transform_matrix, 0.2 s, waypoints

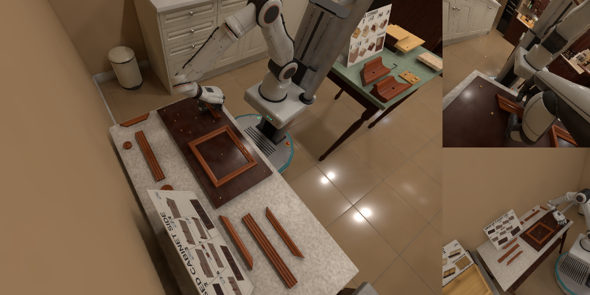R 414 -121 28, -10 1 -100, -97 23 10, 21, tips 24 35 156, 25 92 156, 9 63 100, -14 57 89, -31 56 80. Base. Camera 907 449 873, -38 -35 -86, -76 64 7
matrix: -0.234 -0.967 -0.099 0.414 -0.972 0.234 0.014 -0.121 0.010 0.099 -0.995 0.028; gripper: 0.021; thumb: 0.024 0.035 0.156; index: 0.025 0.092 0.156; middle: 0.009 0.063 0.100; ring: -0.014 0.057 0.089; little: -0.031 0.056 0.080
base: 0.000 0.000 0.000

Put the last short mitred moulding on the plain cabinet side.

matrix: -0.233 -0.968 -0.095 0.415 -0.972 0.233 0.014 -0.122 0.008 0.096 -0.995 0.028; gripper: 0.015; thumb: 0.024 0.041 0.155; index: 0.025 0.091 0.156; middle: 0.009 0.063 0.104; ring: -0.014 0.057 0.092; little: -0.030 0.056 0.082
